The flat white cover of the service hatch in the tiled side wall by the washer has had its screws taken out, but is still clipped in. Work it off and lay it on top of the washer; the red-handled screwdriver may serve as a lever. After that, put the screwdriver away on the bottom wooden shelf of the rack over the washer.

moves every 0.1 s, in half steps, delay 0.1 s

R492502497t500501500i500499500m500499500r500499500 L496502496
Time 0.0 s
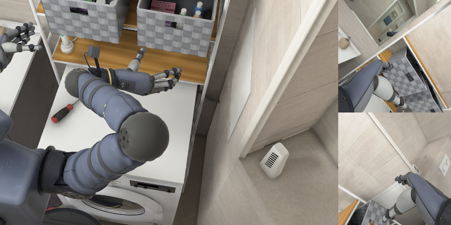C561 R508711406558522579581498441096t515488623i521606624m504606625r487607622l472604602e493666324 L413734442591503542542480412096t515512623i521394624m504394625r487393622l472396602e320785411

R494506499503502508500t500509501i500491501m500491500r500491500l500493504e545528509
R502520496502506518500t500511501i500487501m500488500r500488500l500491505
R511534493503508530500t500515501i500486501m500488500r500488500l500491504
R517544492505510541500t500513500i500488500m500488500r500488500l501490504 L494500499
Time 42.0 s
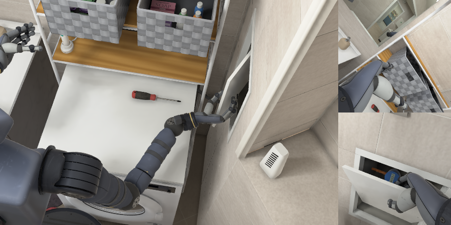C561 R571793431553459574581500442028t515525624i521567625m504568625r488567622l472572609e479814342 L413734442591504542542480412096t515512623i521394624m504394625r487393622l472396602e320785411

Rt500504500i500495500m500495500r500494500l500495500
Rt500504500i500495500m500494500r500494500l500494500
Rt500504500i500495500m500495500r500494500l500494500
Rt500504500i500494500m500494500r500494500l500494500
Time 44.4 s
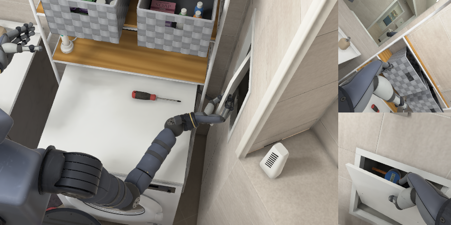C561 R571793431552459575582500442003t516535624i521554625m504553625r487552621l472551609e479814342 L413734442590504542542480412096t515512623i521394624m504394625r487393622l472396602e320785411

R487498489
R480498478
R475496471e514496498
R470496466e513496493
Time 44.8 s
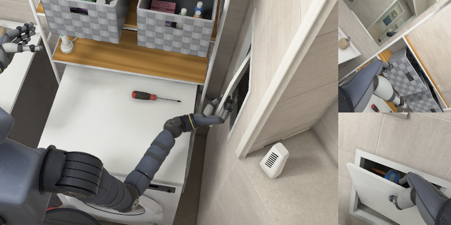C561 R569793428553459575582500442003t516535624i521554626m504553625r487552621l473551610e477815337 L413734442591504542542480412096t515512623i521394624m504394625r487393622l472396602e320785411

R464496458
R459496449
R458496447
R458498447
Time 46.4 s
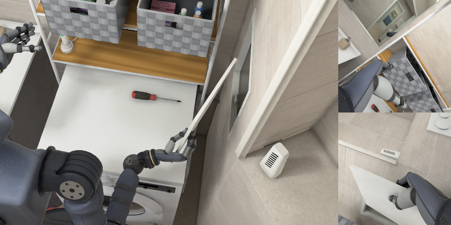C561 R534792392553461575582500442003t517536624i521554626m504553625r488551621l472549609e462811294 L413734442590503542542480412096t515512623i521394624m504394625r487393622l472396602e320785411

Rt503544474i497472485r501497499l501499500
hold
R494500497502500496500
R480508484501500488500
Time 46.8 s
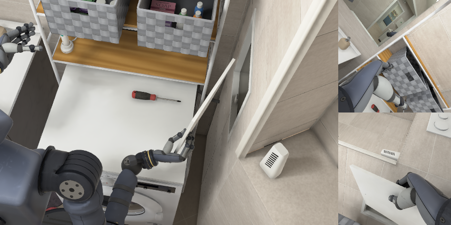C561 R534792392553460575582500442003t517536624i521555626m504553625r488551621l473549609e462811294 L413734442590504542542480412096t515512623i521394624m504394625r487393622l472396602e320785411

R465518470498500478500
R454526461496500467500
R448528458494498461500
R446530464491494457500
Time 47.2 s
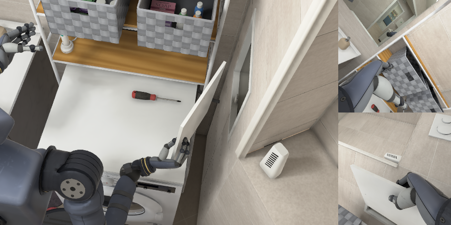C561 R527797386545454577580483443003t517536624i521555626m504553625r488551621l473549609e463807288 L413734442591504542542480412096t515512623i521394624m504394625r487393622l472396602e320785411

R447532470489492456500
R448532478487490458500
R450528482485490458500
R451526486485490458500
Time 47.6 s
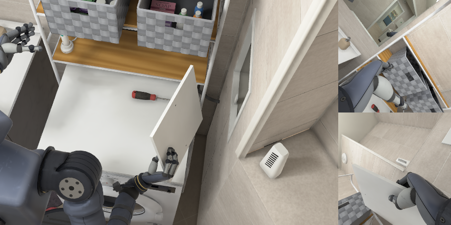C561 R515803380525452584574453451003t517536624i521555626m504552625r488550621l473548609e467803284 L413734442591504542542480412096t515512623i521394624m504394625r487393622l472396602e320785411

R451524490485488458500
R449522492484488460500t501543475i497470483m500490495
R449520492484488460500e549494514
R450520494482488460500
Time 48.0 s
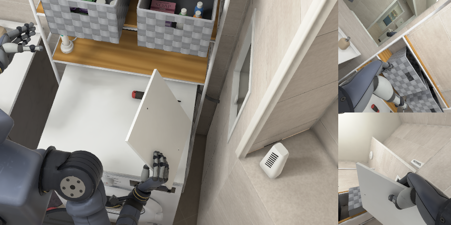C561 R505809379504460592559427465003t518536624i521556626m503551625r489549620l473548609e473800282 L413734442591504542542480412096t515512623i521394624m504394625r487393622l472396602e320785411

R450520494484488460500
R450520494484488460500
R450522494485488458500t499542475r500498499
R451524492487488458500
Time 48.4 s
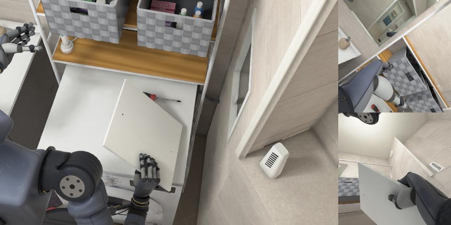C561 R494814378486475596536409482002t519537624i521556626m502551625r489548620l473548609e479796280 L413734442591504542542480412096t515512623i521394624m504394625r487393622l472396602e320785411

R451524490488486460500
R449526488488486460500
R451528486488486460500
R455532487492488463500t497541476i497468482r500498499
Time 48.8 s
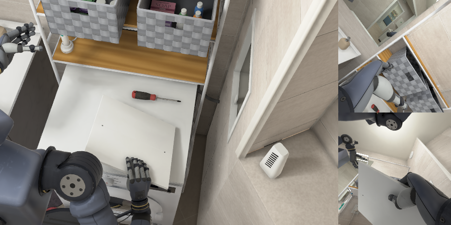C561 R483821376471493595508400495002t519537624i521556626m502551625r488548620l473548609e484792278 L413734442591504542542480412096t515512623i521394624m504394625r487393622l472396602e320785411

R461536490493488469500
R472546495498492482500
R486552500503496492500
R496552504
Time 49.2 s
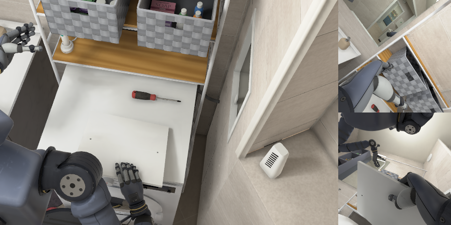C561 R476830375464503593490401500002t518537624i521556626m502551625r488548620l473548609e485795281 L413734442591504542542480412096t515512623i521394624m504394625r487393622l472396602e320785411

R498552502504500498500t496541476r501497499
R496550500
R496548500
R496546500t496541476m503489494r501495497
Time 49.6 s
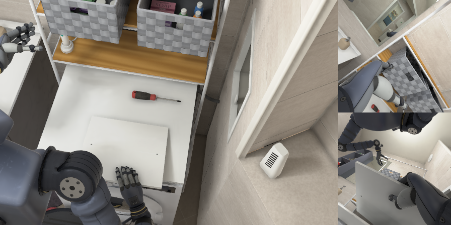C561 R476842375464502593489401498003t517537624i521556626m502552625r488550621l473549609e482802289 L413734442590504542542480412096t515512623i521394624m504394625r487393622l472396602e320785411

R496546500
R496544500
R496542500i497470483m500490495
R496536500
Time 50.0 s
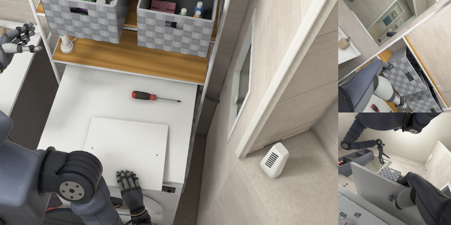C561 R476852376464502593489401497003t516536624i521555626m506553626r489550621l473549609e480808298 L413734442590504542542480412096t515512623i521394624m504394625r487393622l472396602e320785411

R496528500
R494522499
R494516499
R494508497
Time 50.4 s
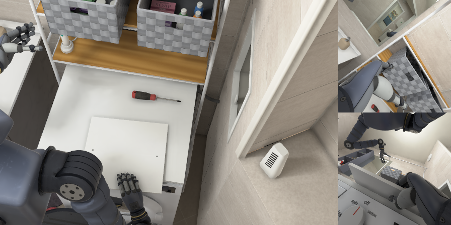C561 R476858376464502593489401497004t516535624i521554626m505553625r489551621l473549609e478811305 L413734442590504542542480412096t515512623i521394624m504394625r487393622l472396602e320785411

Rt498543475i497472485l502499499
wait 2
Rt499533484i498478489m500493496r500495497
Rt498512496i499492497m500497499r500498499l500499500
Rt500499500i500501500m500501500r500501500l500501500
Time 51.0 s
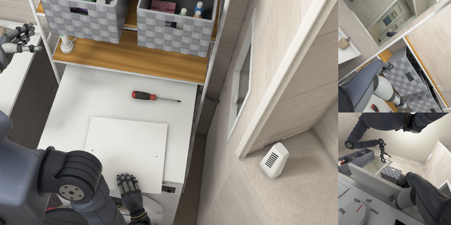C561 R476859376464501593489401497004t516535624i521554626m504553625r488551621l473549609e478811306 L413734442591503542542480412096t515512623i521394624m504394625r487393622l472396602e320785411

Rt500498500i500502500m500502500r500502500l500502500
Rt500497500i500503500m500503500r500503500l500503500
Rt500497500i500504500m500504500r500504500l500505500
Rt499491500i500512499m500513500r500514500l499515500
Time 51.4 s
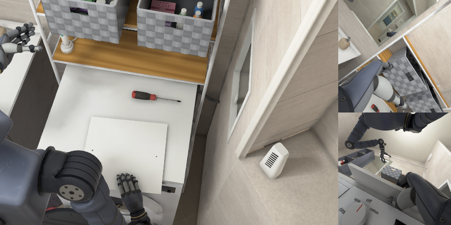C561 R476859376464502593489401498010t516532624i521558626m504556626r488554621l473552609e478811306 L413734442591504542542480412096t515512623i521394624m504394625r487393622l472396602e320785411

Rt499484500i500519499m500519500r500517500l499522501
Ri500517500m500516500r500520501l499519501
Ri500510500m500511500l500513500
Rt500493500l501508499
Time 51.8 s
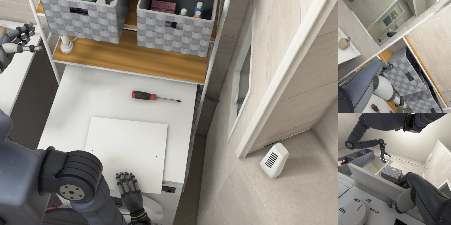C561 R476859376464502593489401497040t515521624i521576626m504575626r488574622l472574610e478811305 L413734442591503542542480412096t515512623i521394624m504394625r487393622l472396602e320785411

R498498500t500495500r500503500
Rt500498500
Rm500500499l500501500
hold
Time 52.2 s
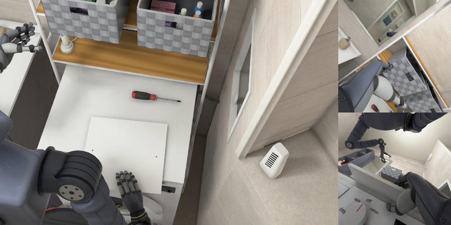C561 R476859376464502593489401498048t516515624i521578626m504578625r488579622l473581609e478811306 L413734442591503542542480412096t515512623i521394624m504394625r487393622l472396602e320785411

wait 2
Rt499499500
R494498497
R488498481492506501500t498499500
R480496464482512502500t499500500
R475496451477516504500t500501500
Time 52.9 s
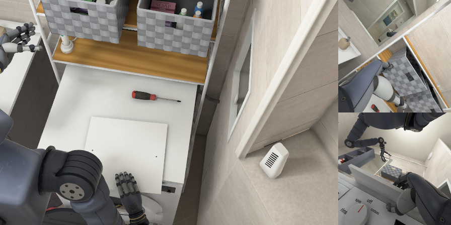C561 R475859372468508594490401505049t514514624i521578626m504578625r488579622l473581609e477808297 L413734442591504542542480412096t515512623i521394624m504394625r487393622l472396602e320785411

R476494447477516504500
R476494449477516504500
R477492457477516504500
R483488476476512499500
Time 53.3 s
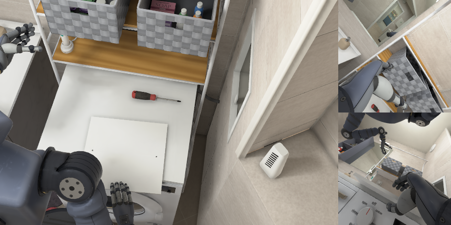C561 R470858362479524595494403524048t515515624i521578625m504578625r488579622l473581609e472799280 L413733441591503542542480412096t515512623i521394624m504394625r487393622l472396602e320785411

R487482492474510497500
R492478501474510497500
R491478505474508497500
R493478509474506495500
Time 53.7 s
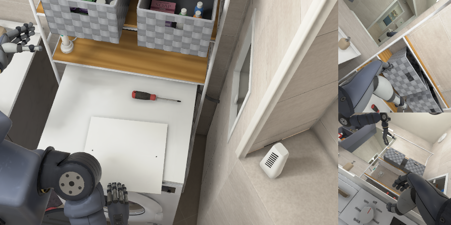C561 R469854362487544589494410543048t515515624i521578625m504578625r488579622l473581609e471788268 L413734442591503542542480412096t515512623i521394624m504394625r487393622l472396602e320785411

R494480515476508495500
R499488530482508498500
R501496544488506499500
R502500551490506499500
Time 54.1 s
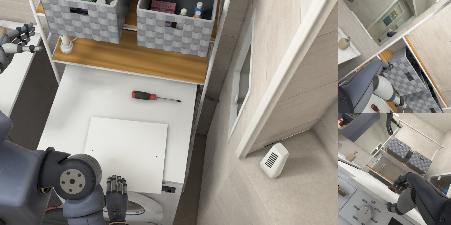C561 R469852368492556582495417556049t515515624i521578625m504578625r488579622l473581609e470784265 L413733441591503542542480412096t515512623i521394624m504394625r487393622l472396602e320785411

R504502551492506499500
R506502551492506499500
R505500549492506499500
R503500545492504499500
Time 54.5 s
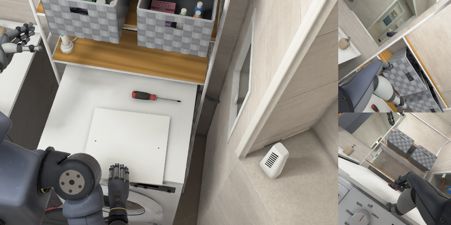C561 R471852379496562578497422562049t515515624i521578625m504578625r488579622l473581609e469788267 L413734442590504542542480412096t515512623i521394624m504394625r487393622l472396602e320785411

R502500536494504499500
R500500520t500502500
R498502504
hold
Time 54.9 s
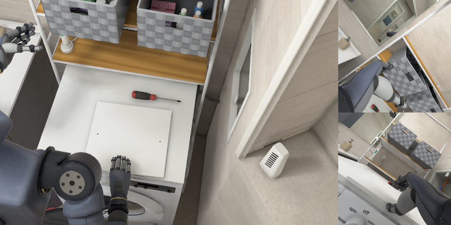C561 R472852385498564577498423564049t515515624i521578625m504578625r488579622l473581609e469790269 L413734442591504542542480412096t515512623i521394624m504394625r487393622l472396602e320785411

R496502498
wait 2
R496504496t499502500
R498504496
Rt499500500
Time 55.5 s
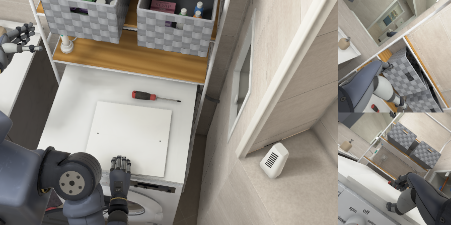C561 R472852384498564577498423564047t515517624i521578625m504578625r488579622l473581609e469790269 L413734442591503542542480412096t515512623i521394624m504394625r487393622l472396602e320785411

Rt500499500
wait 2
R494482485
R493460477
R500444500496498498500
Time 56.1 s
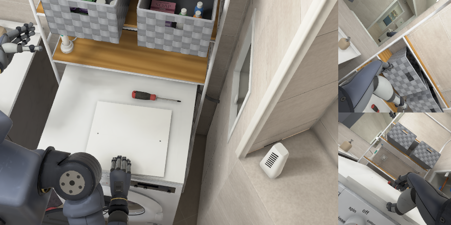C561 R472849383498564577498423564047t515516624i521578625m504578625r488579622l473581609e468786266 L413734442591504542542480412096t515512623i521394624m504394625r487393622l472396602e320785411

R512438538494498495500
R526456577491498493500
R534480606487498490500
R537492619483500490500
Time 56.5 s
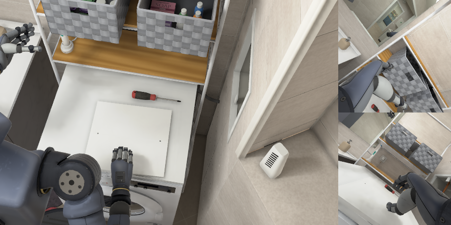C561 R476838394499569573494427568047t515516624i521578625m504578625r488579622l473581609e476790272 L412733441590503542542480412096t515512623i521394624m504394625r487393622l472396602e320785411

R537496621481504490500
R533498620479508490500
R527500620477512487500
R521502619474516485500
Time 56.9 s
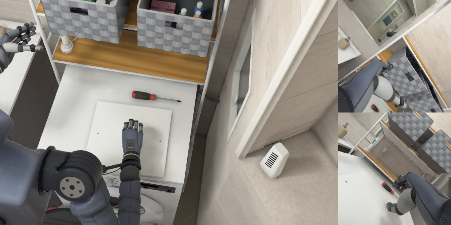C561 R486838421508579561492439579047t515516624i521578625m504578625r488579622l473581609e483805295 L413734442590504542542480412096t515512623i521394624m504394625r487393622l472396602e320785411

R519504621474522485500
R516506625474526481500
R512508624474526479500
R508506610476524479500
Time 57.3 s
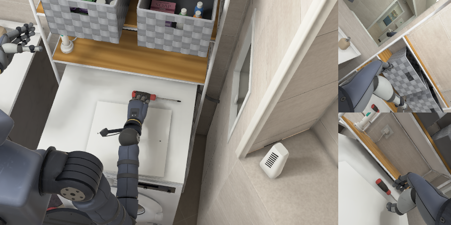C561 R492839448527587542500457590047t515516624i521578625m504578625r488579622l473581609e474817328 L413734442590504543542480412096t515512623i521394624m504394625r487393622l472396602e320785411

R506504591480522480500
R505502567486516484500e501480613
R503502545491510489500e527474582
R502502518e527480549
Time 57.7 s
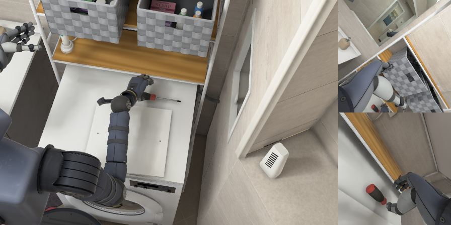C561 R495839466543587525509469594047t515516624i521578625m504578625r488579622l473581609e470815350 L412734443590503542542479412096t515512623i521394624m504394625r487393622l472396602e321785411

Re519488528
R496502496
R494502497500500498500
hold
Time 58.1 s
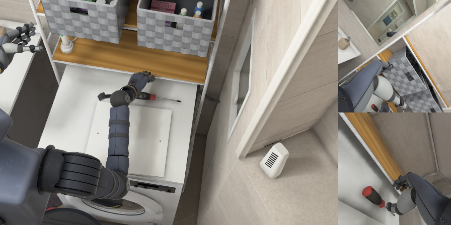C561 R496839467544586524510469595047t515516624i521578625m504578625r488579622l473581609e470815351 L413733441591504542542480412096t515512623i521394624m504394625r487393622l472396602e321785411

hold
hold
hold
R494500497
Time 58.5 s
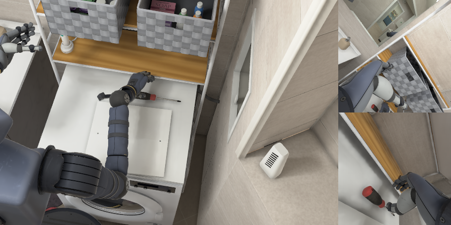C561 R495839468545586523510469595047t515516624i521578625m504578625r488579622l473581609e470815351 L412734442590503542542480412096t515512623i521394624m504394625r487393622l472396602e320785411

hold
hold
hold
hold
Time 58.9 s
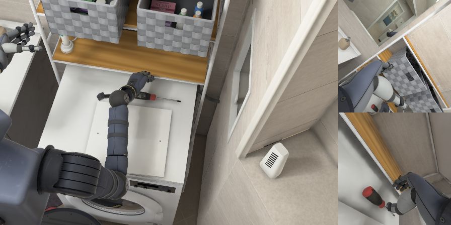C561 R495839468545586523510469595047t515516624i521578625m504578625r488579622l473581609e470815351 L413734442591503542542480412096t515512623i521394624m504394625r487393622l472396602e321785411

hold
R492528501500502500500e516490522
R492554501500506500500e519488524
R494562499e517490524
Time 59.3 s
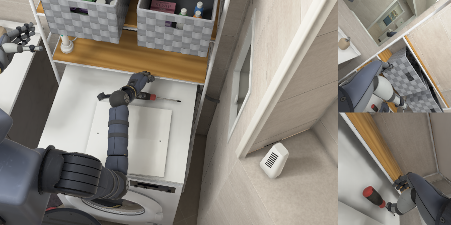C561 R495843468545586523512469594047t515516624i521578625m504578625r488579622l473581609e470815351 L413734442591503542542480412096t515512623i521394624m504394625r487393622l472396602e320785411

R496554500e511490523
R496544498e513490524
R496530498e519488524
R496516498e519490524
